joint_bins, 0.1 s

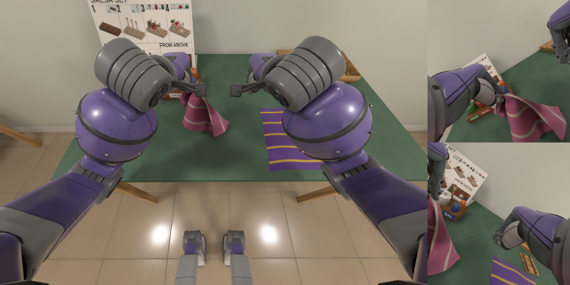R joints 63 27 -36 137 8 -106 46, 491 -104 190, 32 0 -95, 95 -1 32, 0, tips 14 42 123, 21 50 125, 4 49 125, -12 51 121. L joints 60 20 -34 136 6 -103 42, 493 71 193, 34 -8 -94, -94 2 -34, 0, tips 14 -41 125, 21 -52 126, 4 -50 125, -12 -47 121. Torso joints 419. Base. Head 0 60. Camera 157 0 463, 50 0 -87, 0 -100 0

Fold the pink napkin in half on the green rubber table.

122 122 133 127 125 128 120 0 128 125 129 128 129 129 128 129 128 128 128 128 124 122 133 126 126 126 121 1 128 128 128 128 128 128 128 128 128 128 128 128 136 128 128 128 128 128
